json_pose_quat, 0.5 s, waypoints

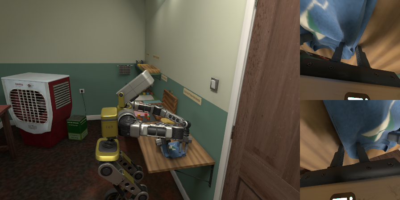R 337 -110 769, 19 -36 -91, 98 7 18, 34. L 472 -109 769, -20 -37 -91, 98 -8 -18, 34. Base. Camera -29 -1246 1570, 19 93 -31, 98 -19 3
{"right": {"position": [0.337, -0.110, 0.769], "rotation": [0.200, 0.679, 0.704, -0.064], "gripper": 0.034}, "left": {"position": [0.472, -0.109, 0.769], "rotation": [0.068, 0.705, 0.676, -0.204], "gripper": 0.034}, "base": [0.000, 0.000, 0.000]}

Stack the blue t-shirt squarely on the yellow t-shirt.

{"right": {"position": [0.340, -0.112, 0.764], "rotation": [0.208, 0.675, 0.705, -0.057], "gripper": 0.025}, "left": {"position": [0.470, -0.110, 0.766], "rotation": [0.059, 0.705, 0.674, -0.211], "gripper": 0.022}}
